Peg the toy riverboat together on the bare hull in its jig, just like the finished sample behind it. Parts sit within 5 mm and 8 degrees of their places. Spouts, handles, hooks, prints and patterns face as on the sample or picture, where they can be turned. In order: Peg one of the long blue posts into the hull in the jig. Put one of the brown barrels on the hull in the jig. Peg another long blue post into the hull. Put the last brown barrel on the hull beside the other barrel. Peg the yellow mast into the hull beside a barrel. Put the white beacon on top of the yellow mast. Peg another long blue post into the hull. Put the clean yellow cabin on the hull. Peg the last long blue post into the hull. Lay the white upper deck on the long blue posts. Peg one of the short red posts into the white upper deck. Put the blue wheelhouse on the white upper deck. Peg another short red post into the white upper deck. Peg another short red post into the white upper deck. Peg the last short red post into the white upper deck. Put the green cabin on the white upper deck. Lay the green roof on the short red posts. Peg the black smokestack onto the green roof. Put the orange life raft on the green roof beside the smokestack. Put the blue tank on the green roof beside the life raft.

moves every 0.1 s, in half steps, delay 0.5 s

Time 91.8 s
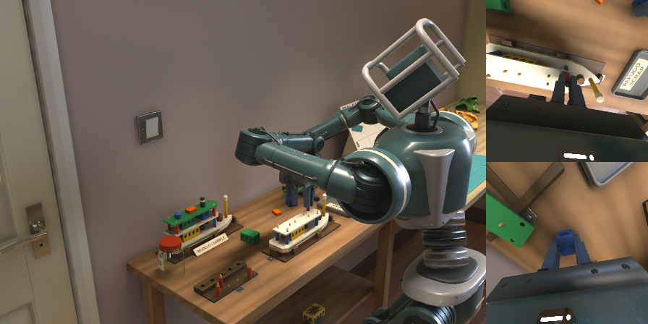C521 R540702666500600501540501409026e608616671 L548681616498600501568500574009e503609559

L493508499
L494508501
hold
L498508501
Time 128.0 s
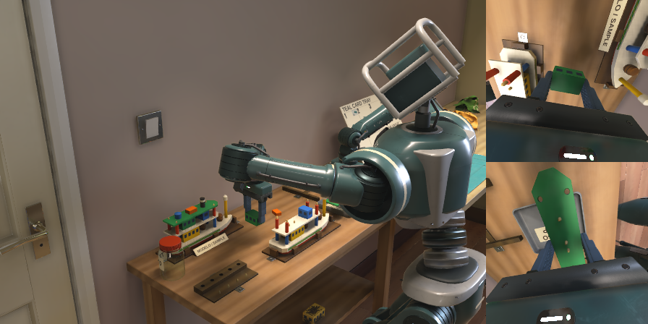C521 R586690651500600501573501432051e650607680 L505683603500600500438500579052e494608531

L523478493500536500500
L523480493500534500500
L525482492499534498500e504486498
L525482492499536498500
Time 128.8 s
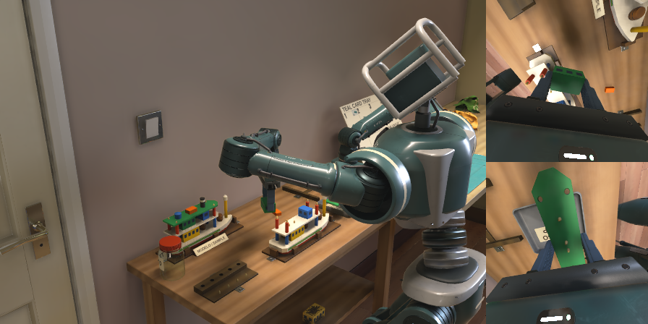C521 R586690651500600501573501432051e650607680 L516671599500600500488500599052e494603528

L526490494500534500500
L523492493500534500500
L522496491500536500500
L523500493500536500500e501496502
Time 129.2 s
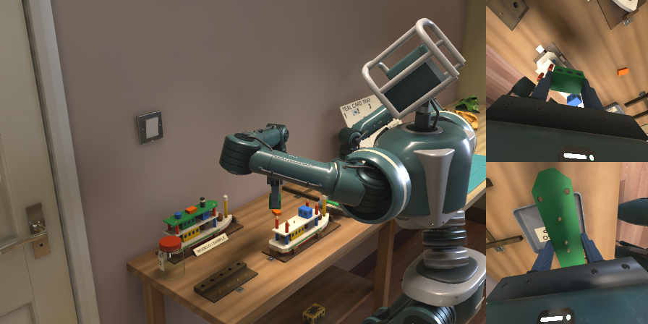C521 R586690651500600501573501432051e650607680 L521667597500600500517500599052e495602528

L523506493500534500500e500500504
L523516493500534500500e499506507
L520536494500528500500e498512510
L515552494500522500500
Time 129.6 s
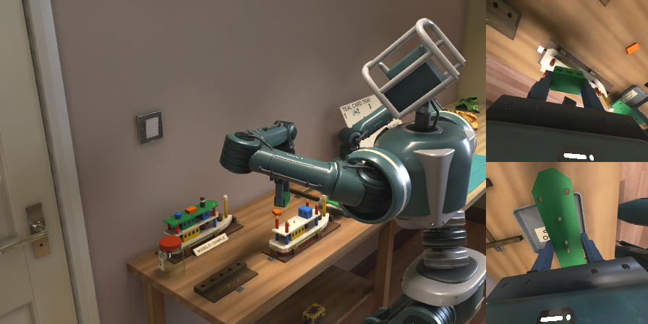C521 R586690651500600501573501432051e650607680 L526666595499600500543500590052e495601528

L508548498
L503534501
L500516500500500500500
hold
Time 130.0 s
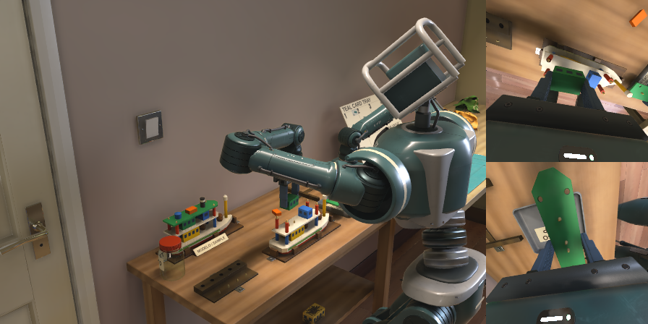C521 R586690651500600501573501432051e650607680 L531670594499600501564500577052e495602530

hold
L500500500
hold
hold
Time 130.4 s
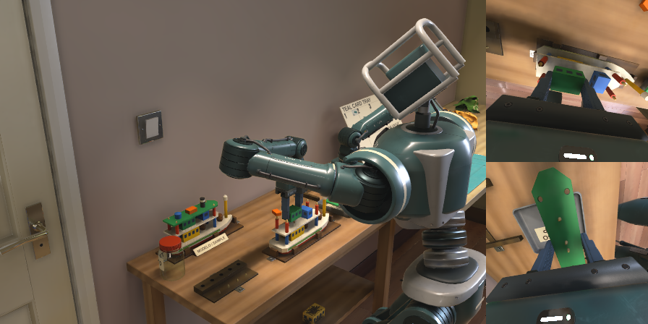C521 R586690651500600501573501432051e650607680 L532678594499600500568500574052e494606531

hold
L499508498499500498500
L499518498
L500522500
L502522499
L500520500
L500520500
L500516500
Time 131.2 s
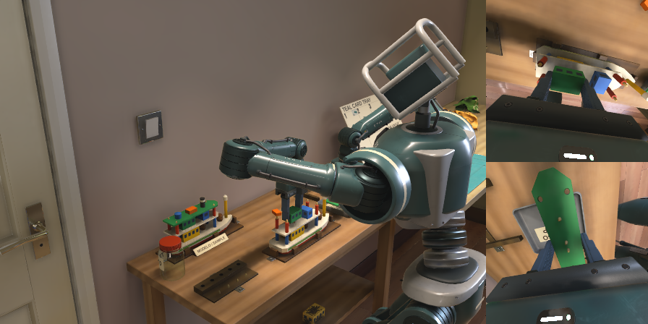C521 R586690651500600501573501432051e650607680 L532679593500600500568500574052e494607531

L500516500500500500500
hold
hold
hold
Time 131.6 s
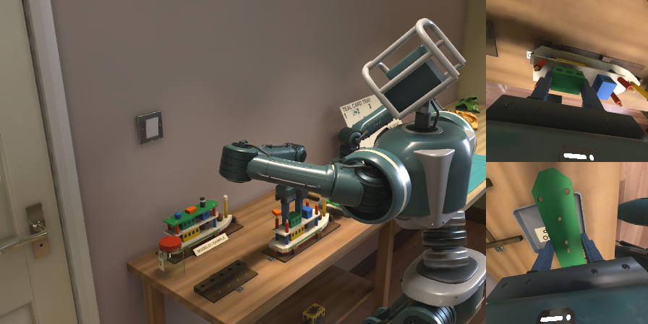C521 R586690650500600501573501432051e650607680 L532683593500600500568500574052e493609532

L500508500500500500510
L500502500
L500498500
R502496499 L500492500
R500488500 L500486500
R499476498e503482496 L500476500
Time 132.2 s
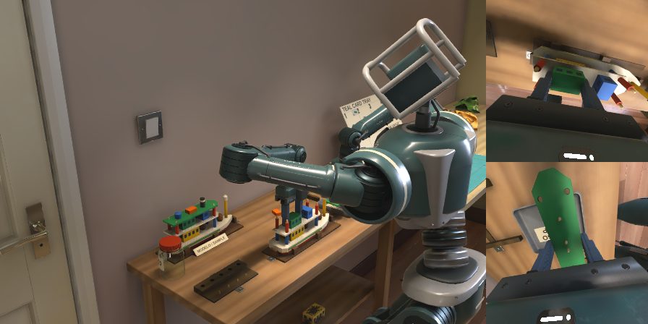C521 R586690650500600501573501432051e650607680 L532683593500600500568500573056e493609532

R495454494 L497460499
R488436486 L494448501500498500500
R478434475 L483458506500492500500
R467442465 L466474513500484500485
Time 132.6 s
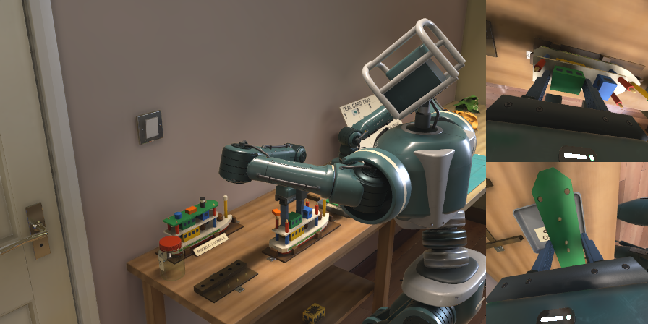C521 R586688651500600501573501432051e650607680 L532682594500600501568500573062e494609532

R453454452 L447492520500474500500e501494493
R445468441 L433506527500468500500e499502498
R439482433 L428516530500466500500e497512504
R432492429 L427522528500466500500e498514510
